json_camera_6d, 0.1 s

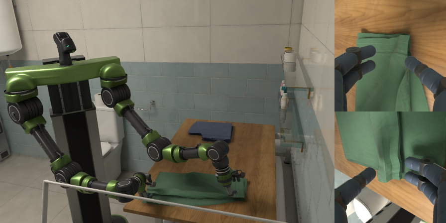R -86 385 1433, 36 49 79, -14 87 -47, 40, tips 0 -29 145, 12 28 146, -12 28 147. L 314 341 1336, 51 52 68, -20 85 -49, 40, tips 0 29 145, 12 -28 146, -12 -28 146. Base. Camera 909, -5 -93 -35
{"right": {"position": [-0.086, 0.385, 1.433], "rotation": [0.922, -0.063, -0.382, -0.137, 0.870, -0.474], "gripper": 0.040, "thumb": [0.000, -0.029, 0.145], "index": [0.012, 0.028, 0.146], "middle": [-0.012, 0.028, 0.147]}, "left": {"position": [0.314, 0.341, 1.336], "rotation": [0.833, -0.114, -0.541, -0.203, 0.847, -0.491], "gripper": 0.040, "thumb": [0.000, 0.029, 0.145], "index": [0.012, -0.028, 0.146], "middle": [-0.012, -0.028, 0.146]}, "base": [0.000, 0.000, 0.000]}

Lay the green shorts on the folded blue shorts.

{"right": {"position": [-0.089, 0.386, 1.423], "rotation": [0.922, -0.063, -0.382, -0.137, 0.870, -0.474], "gripper": 0.039, "thumb": [0.000, -0.029, 0.145], "index": [0.012, 0.029, 0.146], "middle": [-0.012, 0.028, 0.147]}, "left": {"position": [0.314, 0.341, 1.335], "rotation": [0.833, -0.114, -0.541, -0.203, 0.847, -0.491], "gripper": 0.040, "thumb": [0.000, 0.029, 0.145], "index": [0.012, -0.028, 0.146], "middle": [-0.012, -0.027, 0.147]}, "base": [0.000, 0.000, 0.000]}
